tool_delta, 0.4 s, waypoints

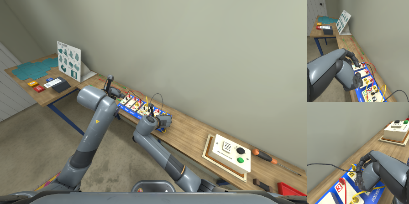R 64 554 377, -6 69 72, 98 18 -9, 0, tips 15 38 106, 24 48 106, 6 45 63, -14 43 56. L -178 394 416, 55 70 46, 75 -16 -64, 7, tips 17 -30 108, 25 -63 109, 6 -44 75, -13 -40 67. Base. Head 0 48. Camera 622, 0 74 67, 100 0 0

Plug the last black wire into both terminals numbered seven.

R501501499499498500500t503498500i501508502m500498507r500499505 L500500502501500500500t500500499i500500500m500501500r500500500 B500500500
